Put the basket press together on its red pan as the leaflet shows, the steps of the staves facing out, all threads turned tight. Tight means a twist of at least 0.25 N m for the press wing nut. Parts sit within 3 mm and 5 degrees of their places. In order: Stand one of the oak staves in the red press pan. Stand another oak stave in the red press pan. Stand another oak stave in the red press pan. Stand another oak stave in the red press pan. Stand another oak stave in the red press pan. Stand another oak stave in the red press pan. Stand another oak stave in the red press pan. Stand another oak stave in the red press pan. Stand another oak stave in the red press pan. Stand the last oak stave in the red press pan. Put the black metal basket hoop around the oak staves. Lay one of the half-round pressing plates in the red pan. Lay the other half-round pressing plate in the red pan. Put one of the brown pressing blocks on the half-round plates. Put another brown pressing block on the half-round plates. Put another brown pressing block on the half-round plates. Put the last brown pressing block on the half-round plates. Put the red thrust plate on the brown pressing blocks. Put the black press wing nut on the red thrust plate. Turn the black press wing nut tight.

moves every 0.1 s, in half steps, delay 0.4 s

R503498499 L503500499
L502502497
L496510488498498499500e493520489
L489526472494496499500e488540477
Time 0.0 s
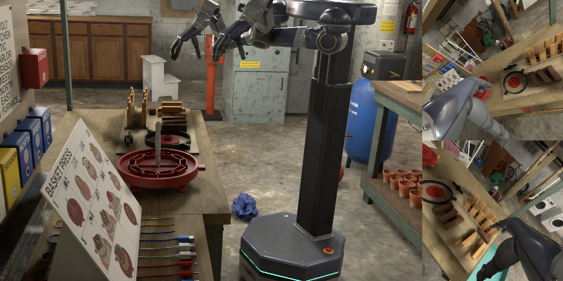C519 R476585767500600500409500459096t515488623i521606624m504606625r487607622l472604602e516579840 L519568676500600500591500542096t515512623i521394624m504394625r487393622l472396602e557556748

L483544459492494498500e487560467
L483558447492492498500e489576456
L486568442493492496500e492580448
L491570445494494494500e498576450
L497560454496494495500e504564458
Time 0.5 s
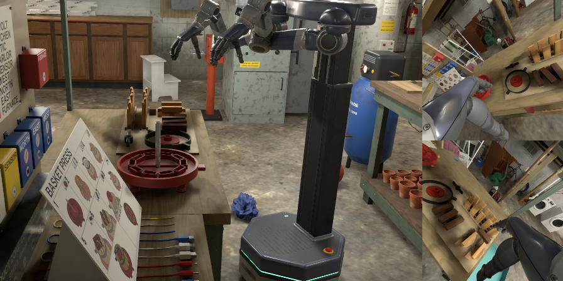C519 R476585767500600500409500459096t515488623i521606624m504606625r487607622l472604602e516578840 L516574671502600496590500544096t515512623i521394624m504394625r487393622l472396602e555564743

L503540469e504540470
L504520486500498500500e503520488
Le500508496
hold
hold
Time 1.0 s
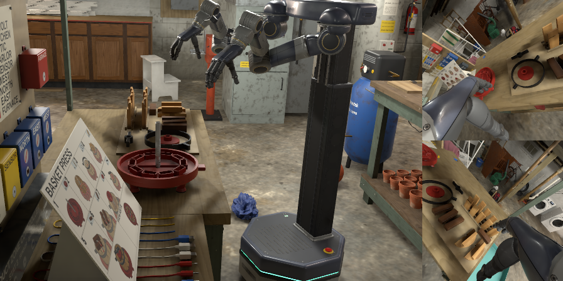C519 R476585767500600500409500459096t515488623i521606624m504606625r487607622l472604602e516578840 L514590658507599492587498549096t515512623i521394624m504394625r487393622l472396602e555581731

hold
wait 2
L505498499
L507498497
hold
hold
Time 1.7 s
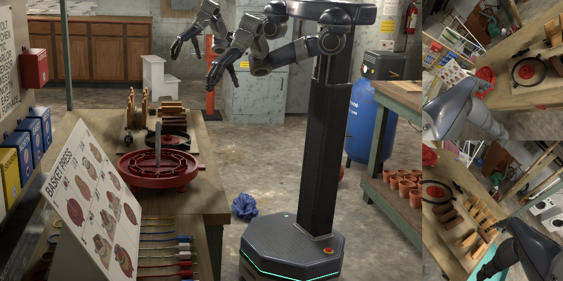C519 R476585767500600500409500459096t515488623i521606624m504606625r487607622l472604602e516579840 L514591657507599492587498550096t515512623i521394624m504394625r487393622l472396602e555582731

hold
L503498499
L502492497498500503500
L500482488497498505500e497502489
L497470482495496509500e495504478
L496460476494496513500e493506470
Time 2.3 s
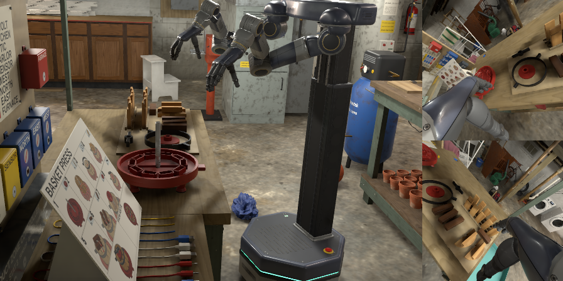C519 R476585767500600500409500459096t515488623i521606624m504606625r487607622l472604602e516579840 L514591657507599492587498550096t515512623i521394624m504394625r487393622l472396602e555582731

L496450472492496516500e492508467
L495440469489494519500e493510458
L496432467487494522500e493512449
L496426467484496523500e495512443
L497420470482498522500e496510437
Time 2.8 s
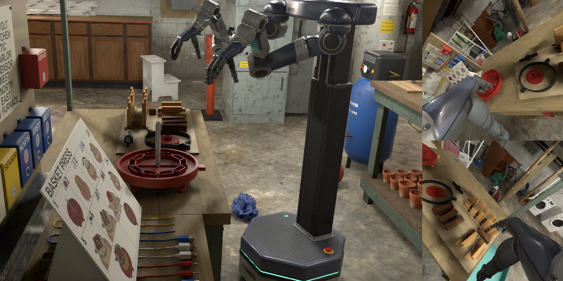C519 R476585767500600500409500459096t515488623i521606624m504606625r487607622l472604602e516579840 L512582652498599487585509552096t515512623i521394624m504394625r487393622l472396602e553583725

L497418477482500522500e499512432
L500422484480502521500e504516428
L501426491480504518500e508516425
L498434499479506515500e514512419
L499446506479508511500e520514416
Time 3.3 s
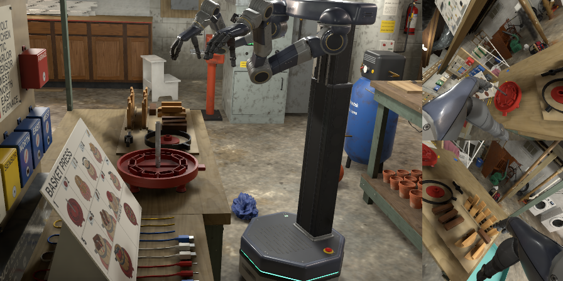C519 R476585767500600500409500459096t515488623i521606624m504606625r487607622l472604602e516578840 L510561644479593471579534551096t515512623i521394624m504394625r487393622l472396602e552586709

L496462514480510506500e527514416
L495478520483512501500e533512419
L491486527487516502500e535506419
L488492535494518506500e541502417
L487506541500520504500e547500419
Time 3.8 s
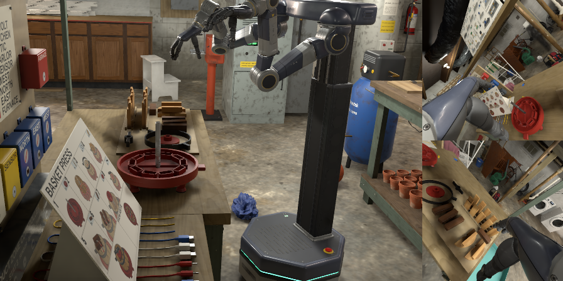C519 R476585767500600500409500459096t515488623i521606624m504606625r487607622l472604602e516579840 L508544644467583455577552538096t515512623i521394624m504394625r487393622l472396602e557589687

L487526544504520500500e553502424
L493546542509518494500e556502431
L501564540513518489500e561502439
L508576537517516484500e563500442
L515582533520512479500e559496449
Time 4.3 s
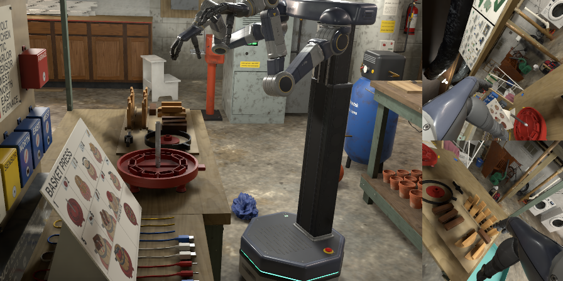C519 R476585767500600500409500459096t515488623i521606624m504606625r487607622l472604602e516579840 L504546654458580456581554522096t515512623i521394624m504394625r487393622l472396602e569590665

L521584527521508477500e556496457
L528586524521504477500e554496465
L532582520521502477500e551498470
L535574516521502477500e545496476
L533564515520500479500e539496479
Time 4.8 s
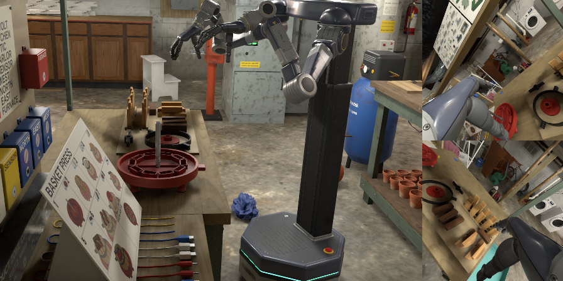C519 R477585767500600500409500459096t515488623i521606624m504606625r487607622l472604602e516578840 L506567664468591474591537518096t515512623i521394624m504394625r487393622l472396602e586590651

L531554514516498482500e531494484
L529542510514498485500e525496489
L522530506509498489500e519498493
L514520504506500494500e511500497
L507508504502500497500
